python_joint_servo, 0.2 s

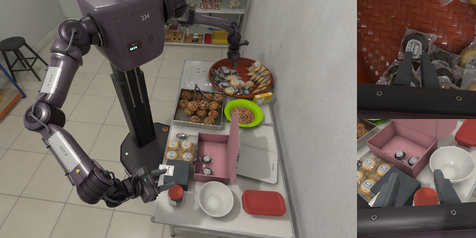R joints 50 50 -56 64 -66 35 -165, 558 -212 240, 12 85 -51, 99 -14 0, 50. L joints -44 38 53 74 -62 -31 -96, 135 683 84, 9 17 -98, 88 -47 0, 12. Torso joints 795. Base. Camera 852 -371 971, -51 39 -77, 63 77 -3
right.servo_j([0.875, 0.866, -0.985, 1.116, -1.153, 0.616, -2.888])
right.gripper.move(0.050)
left.servo_j([-0.772, 0.661, 0.932, 1.288, -1.088, -0.542, -1.674])
left.gripper.move(0.012)
torso.move(0.795)
base.move(0.000, 0.000, 0.000)

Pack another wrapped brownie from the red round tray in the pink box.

left.servo_j([-0.719, 0.656, 0.868, 1.206, -1.003, -0.532, -1.750])
